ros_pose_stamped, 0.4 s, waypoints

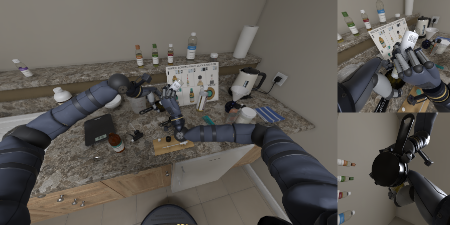R 601 -39 1212, 90 -25 35, -5 75 66, 2, tips 18 37 122, 24 52 124, 7 56 124, -10 44 56, -22 42 51. L 559 17 1143, -16 -47 -87, -95 30 1, 59, tips 15 -9 125, 24 -84 126, 6 -83 126, -10 -42 58, -22 -40 53. Base. Head -3 45. Camera 132 -4 1517, 71 -4 -71, -5 -100 0
right_pose: {position: {x: 0.6013, y: -0.0387, z: 1.2116}, orientation: {x: 0.288, y: 0.490, z: 0.209, w: 0.796}}
right_gripper: {position: 0.0015}
right_thumb: {thumb_x: 0.0183, thumb_y: 0.0375, thumb_z: 0.1220}
right_index: {index_x: 0.0239, index_y: 0.0524, index_z: 0.1235}
right_middle: {middle_x: 0.0068, middle_y: 0.0556, middle_z: 0.1240}
right_ring: {ring_x: -0.0101, ring_y: 0.0439, ring_z: 0.0561}
right_little: {little_x: -0.0216, little_y: 0.0416, little_z: 0.0511}
left_pose: {position: {x: 0.5588, y: 0.0170, z: 1.1434}, orientation: {x: 0.571, y: -0.780, z: 0.149, w: 0.210}}
left_gripper: {position: 0.0590}
left_thumb: {thumb_x: 0.0154, thumb_y: -0.0093, thumb_z: 0.1246}
left_index: {index_x: 0.0236, index_y: -0.0839, index_z: 0.1256}
left_middle: {middle_x: 0.0062, middle_y: -0.0828, middle_z: 0.1257}
left_ring: {ring_x: -0.0098, ring_y: -0.0417, ring_z: 0.0583}
left_little: {little_x: -0.0215, little_y: -0.0404, little_z: 0.0529}
base: {forward: 0.0000, left: 0.0000, turn_left: 0.000}
head: {pan: -0.050, tilt: 0.784}

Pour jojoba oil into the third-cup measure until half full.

right_pose: {position: {x: 0.6012, y: -0.0388, z: 1.2119}, orientation: {x: 0.288, y: 0.490, z: 0.209, w: 0.796}}
right_gripper: {position: 0.0000}
right_thumb: {thumb_x: 0.0177, thumb_y: 0.0668, thumb_z: 0.1076}
right_index: {index_x: 0.0204, index_y: 0.0396, index_z: 0.1179}
right_middle: {middle_x: 0.0052, middle_y: 0.0432, middle_z: 0.1169}
right_ring: {ring_x: -0.0103, ring_y: 0.0429, ring_z: 0.0563}
right_little: {little_x: -0.0211, little_y: 0.0415, little_z: 0.0518}
left_pose: {position: {x: 0.5587, y: 0.0169, z: 1.1436}, orientation: {x: 0.571, y: -0.780, z: 0.149, w: 0.210}}
left_gripper: {position: 0.0435}
left_thumb: {thumb_x: 0.0159, thumb_y: -0.0163, thumb_z: 0.1246}
left_index: {index_x: 0.0230, index_y: -0.0802, index_z: 0.1255}
left_middle: {middle_x: 0.0063, middle_y: -0.0791, middle_z: 0.1250}
left_ring: {ring_x: -0.0099, ring_y: -0.0420, ring_z: 0.0574}
left_little: {little_x: -0.0213, little_y: -0.0404, little_z: 0.0530}
